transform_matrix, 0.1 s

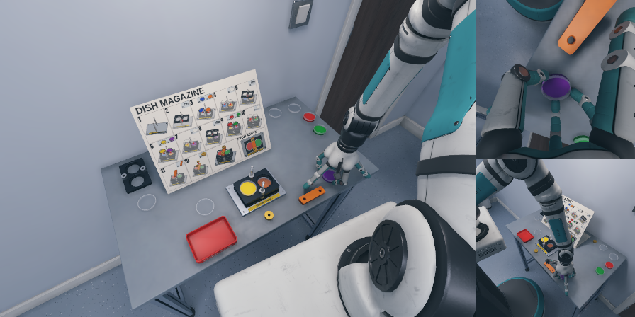R 388 -277 19, 0 0 -100, 98 -21 0, 53, tips 0 -31 147, 112 -36 130, 21 29 147, -22 30 148, -112 -37 130. Base. Camera 96 205 687, 57 -25 -78, -40 -92 0
matrix: 0.214 0.977 -0.003 0.388 0.977 -0.214 0.000 -0.277 -0.001 -0.002 -1.000 0.019; gripper: 0.053; thumb: 0.000 -0.031 0.147; index: 0.112 -0.036 0.130; middle: 0.021 0.029 0.147; ring: -0.022 0.030 0.148; little: -0.112 -0.037 0.130
base: 0.000 0.000 0.000

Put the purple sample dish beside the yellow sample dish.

gripper: 0.036; thumb: 0.000 -0.031 0.146; index: 0.113 -0.037 0.129; middle: 0.018 0.025 0.146; ring: -0.019 0.025 0.147; little: -0.113 -0.037 0.129
